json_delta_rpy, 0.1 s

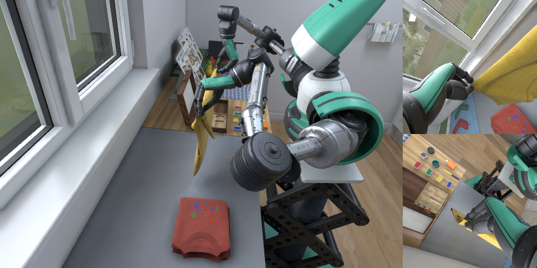R 388 -266 382, 55 -5 -84, -83 6 -55, 0, tips 14 40 125, 22 52 126, 4 51 126, -13 47 121, -27 49 110. L 419 116 383, 29 24 -93, -96 9 -28, 0, tips 15 -47 122, 24 -56 127, 4 -42 123, -12 -47 122, -28 -49 110. Base. Camera 356 834 783, 7 -83 -56, -99 -11 4

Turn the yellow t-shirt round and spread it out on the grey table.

{"right": {"position": {"x": -0.3, "y": -0.1, "z": 0.3}}, "left": {"position": {"x": 0.0, "y": -0.3, "z": 0.4}, "rotation": {"roll": -0.2, "pitch": -0.1, "yaw": 0.0}}}
